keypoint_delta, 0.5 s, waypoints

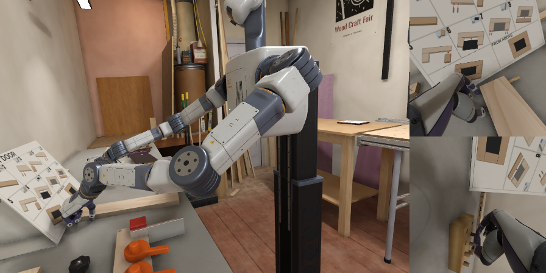R -610 341 1039, -52 57 63, -77 0 -64, 0, tips 18 35 106, 19 54 107, 7 43 71, -10 40 63, -21 40 57. L -443 371 643, -7 94 34, 98 0 20, 18, tips 15 -23 124, 15 -70 125, 7 -43 74, -10 -40 66, -22 -39 60. Base. Camera 386, -1 18 98, 100 8 0

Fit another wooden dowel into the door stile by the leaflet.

R508456487513526482512525483t500504499i501497499m500500495r500500495l500501497 L500500500t500500500i500500500m500500500r500500500l501500500 B500500500
